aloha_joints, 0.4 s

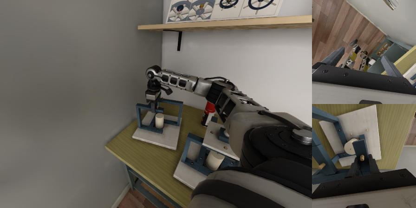R joints 75 58 -69 85 -99 98 -7, 484 -364 1011, 0 0 -100, -53 85 0, 26. L joints -18 133 23 136 -61 62 -86, 298 240 1077, 0 0 -100, 64 -77 0, 110. Torso joints 469. Base. Head -40 33. Camera 106 -56 1363, 64 -54 -54, -65 -76 0
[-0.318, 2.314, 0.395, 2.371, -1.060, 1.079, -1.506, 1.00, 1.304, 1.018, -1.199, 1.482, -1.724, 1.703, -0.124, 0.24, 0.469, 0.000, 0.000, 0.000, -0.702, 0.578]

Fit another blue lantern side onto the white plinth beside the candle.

[-0.325, 2.322, 0.403, 2.363, -1.053, 1.080, -1.509, 1.00, 1.289, 1.015, -1.205, 1.475, -1.728, 1.685, -0.129, 0.14, 0.468, 0.000, 0.000, 0.000, -0.702, 0.578]
